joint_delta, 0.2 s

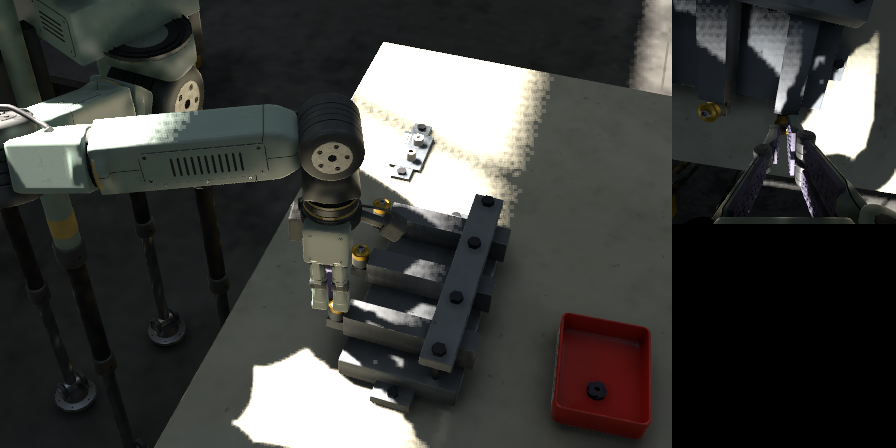R joints 69 112 -75 114 -64 94 12, 638 -53 87, 0 0 -100, 58 -81 0, 8. Torso joints 583. Base. Camera 1134 -553 895, -50 51 -70, 72 70 0

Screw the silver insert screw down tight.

R496497502500501504801492 B500500500
